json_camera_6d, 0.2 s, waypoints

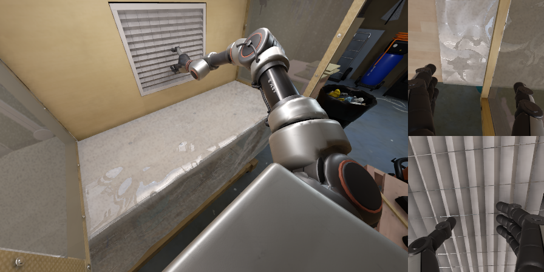R -172 -448 792, -64 -54 54, -1 71 70, 68, tips 0 -44 146, 23 42 146, 0 42 146, -23 43 146. L -541 67 287, 0 72 70, 77 -45 46, 126, tips 0 76 145, 23 -74 147, 0 -74 147, -23 -74 147. Camera 519, 0 -72 -70
{"right": {"position": [-0.172, -0.448, 0.792], "rotation": [0.767, -0.444, 0.464, -0.012, 0.713, 0.701], "gripper": 0.068, "thumb": [0.000, -0.044, 0.146], "index": [0.023, 0.042, 0.146], "middle": [0.000, 0.042, 0.146], "ring": [-0.023, 0.043, 0.146]}, "left": {"position": [-0.541, 0.067, 0.287], "rotation": [-0.641, -0.535, 0.551, 0.768, -0.446, 0.460], "gripper": 0.126, "thumb": [0.000, 0.076, 0.145], "index": [0.023, -0.074, 0.147], "middle": [0.000, -0.074, 0.147], "ring": [-0.023, -0.074, 0.147]}}

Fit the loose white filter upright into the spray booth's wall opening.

{"right": {"position": [-0.178, -0.455, 0.798], "rotation": [0.767, -0.448, 0.459, -0.003, 0.713, 0.701], "gripper": 0.069, "thumb": [0.000, -0.044, 0.145], "index": [0.023, 0.043, 0.147], "middle": [0.000, 0.043, 0.146], "ring": [-0.023, 0.044, 0.146]}, "left": {"position": [-0.542, 0.067, 0.289], "rotation": [-0.641, -0.534, 0.552, 0.768, -0.446, 0.460], "gripper": 0.126, "thumb": [0.000, 0.076, 0.145], "index": [0.023, -0.074, 0.147], "middle": [0.000, -0.074, 0.147], "ring": [-0.023, -0.074, 0.147]}}
